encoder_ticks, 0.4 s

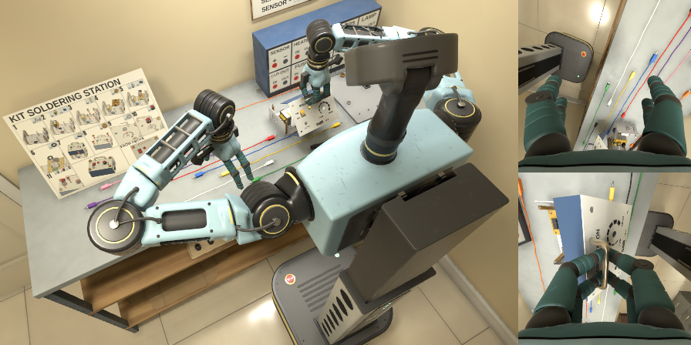R joints 86 36 -76 108 91 -102 -115, 428 -101 186, -1 0 -100, -99 -13 1, 0, tips 19 -2 130, 19 5 131, -19 4 130, -19 -4 130. L joints 144 78 -125 143 -69 93 83, 298 245 216, 0 0 -100, 94 35 1, 112, tips 19 66 131, 19 -66 131, -19 -66 131, -19 66 131. Torso joints 664. Base. Camera -211 353 963, 51 -20 -84, -43 -90 -5
3024,2458,1188,3281,3081,884,736,0,19,-2,130,19,5,131,-19,4,130,-19,-4,130,3692,2933,631,3673,1261,3112,2988,112,19,66,131,19,-66,131,-19,-66,131,-19,66,131,664,0,0,2048

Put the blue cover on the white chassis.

3025,2425,1178,3193,3051,888,668,0,19,12,122,19,-19,116,-19,-17,117,-19,16,118,3692,2935,631,3675,1261,3112,2988,112,19,66,131,19,-66,131,-19,-66,131,-19,66,131,664,0,0,2048
